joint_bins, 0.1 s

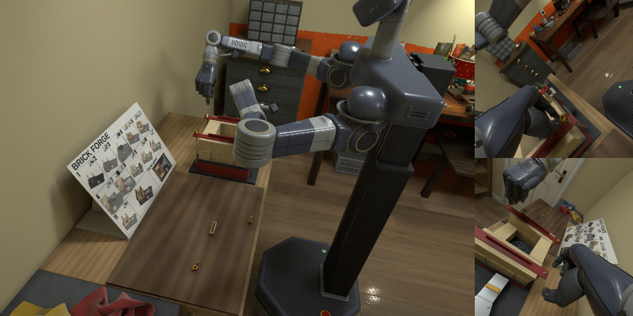R joints 31 88 -76 44 115 -92 -74, 591 -187 243, -6 0 -100, 0 100 0, 29, tips 15 17 124, 15 77 126, 6 44 74, -10 41 66, -21 39 60. L joints 30 93 -92 101 116 -58 -42, 372 -17 213, 0 0 -100, 25 97 0, 0, tips 15 -38 124, 16 -52 126, 6 -44 67, -10 -41 59, -21 -40 53. Torso joints 599. Base. Camera 279 982 832, 12 -80 -59, -98 -20 8

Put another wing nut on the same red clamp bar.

128 128 128 128 128 128 128 75 128 128 128 128 128 128 128 128 128 128 128 128 128 128 128 131 123 129 126 132 126 123 1 128 128 128 128 128 128 128 128 128 128 128 128 128 128 128 128 128 128 128
